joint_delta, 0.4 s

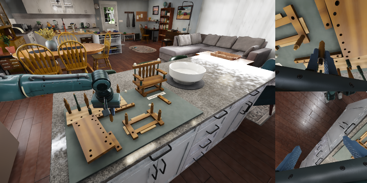R joints 153 63 -114 103 -55 116 -138, 337 -333 407, 0 0 -100, 0 100 0, 110. L joints 97 47 -101 104 78 -77 70, 508 217 124, 26 5 -97, -18 98 0, 16. Torso joints 485. Base. Head 10 33. Camera 117 16 514, 83 15 -54, 17 -98 0

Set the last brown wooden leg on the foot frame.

R499502499503499498500500 L477366501497476489637484 T502 B500500500
